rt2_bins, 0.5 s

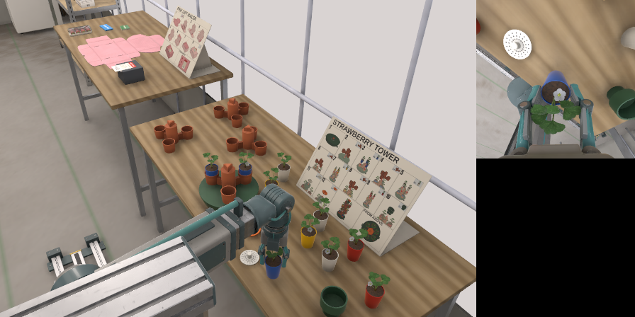R 135 -487 793, 0 0 -100, -66 -75 0, 48. Base. Camera -490 -14 1729, 70 -40 -59, -51 -86 -2

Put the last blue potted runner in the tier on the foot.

0 216 102 154 128 128 128 134 128 128 128
